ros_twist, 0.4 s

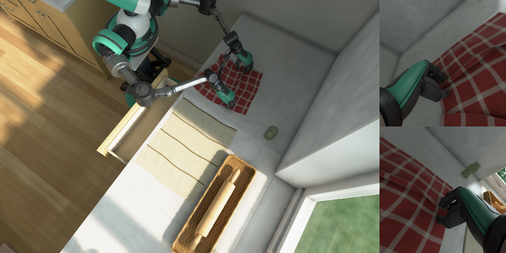R 648 -83 930, 1 1 -100, 100 -2 1, 25, tips 15 26 124, 21 66 126, 4 66 125, -13 63 121, -28 66 109. L 642 143 930, 1 -1 -100, -100 -7 -1, 23, tips 14 -25 124, 21 -61 125, 4 -66 125, -13 -66 122, -27 -71 109. Base. Camera 774 -691 2082, -19 31 -93, 88 48 -2

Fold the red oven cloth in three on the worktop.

right_twist: {linear: {x: -0.012, y: 0.000, z: 0.000}, angular: {x: 0.00, y: 0.00, z: 0.00}}
right_gripper: {position: 0.010}
right_thumb: {thumb_x: 0.002, thumb_y: 0.014, thumb_z: 0.000}
right_index: {index_x: 0.000, index_y: -0.020, index_z: 0.000}
right_middle: {middle_x: 0.000, middle_y: -0.016, middle_z: 0.000}
right_ring: {ring_x: 0.000, ring_y: -0.018, ring_z: 0.002}
right_little: {little_x: -0.001, little_y: -0.016, little_z: 0.000}
left_twist: {linear: {x: -0.015, y: -0.002, z: 0.000}, angular: {x: 0.00, y: 0.00, z: 0.00}}
left_gripper: {position: 0.008}
left_thumb: {thumb_x: 0.002, thumb_y: -0.014, thumb_z: 0.000}
left_index: {index_x: 0.000, index_y: 0.017, index_z: -0.001}
left_middle: {middle_x: 0.000, middle_y: 0.016, middle_z: 0.000}
left_ring: {ring_x: 0.000, ring_y: 0.016, ring_z: 0.000}
left_little: {little_x: 0.000, little_y: 0.020, little_z: 0.000}
cmd_vel: {linear: {x: 0.000, y: 0.000}, angular: {z: 0.000}}
